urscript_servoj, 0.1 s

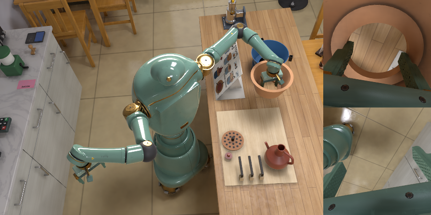R joints 120 14 62 102 13 134 6, 196 -578 432, 0 0 -100, 0 -100 0, 110. L joints 81 103 -79 112 -120 101 -51, 313 534 200, 1 0 -100, -49 -87 0, 75. Torso joints 341. Base. Camera 935 -538 1821, -49 26 -84, 62 78 -12
servoj([2.0880, 0.2363, 1.0791, 1.7766, 0.2268, 2.3324, 0.0997]) # right
rq_move(0) # right
servoj([1.4081, 1.7976, -1.3822, 1.9598, -2.0876, 1.7565, -0.8845]) # left
rq_move(82) # left
set_torso([0.341])
set_base([0.000, 0.000, 0.0000])

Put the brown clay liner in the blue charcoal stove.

servoj([2.0883, 0.2420, 1.0802, 1.7734, 0.2298, 2.3316, 0.0988]) # right
servoj([1.3957, 1.9143, -1.3648, 1.9116, -2.0547, 1.7657, -1.0388]) # left
rq_move(1) # left
set_base([0.000, 0.000, 0.0002])
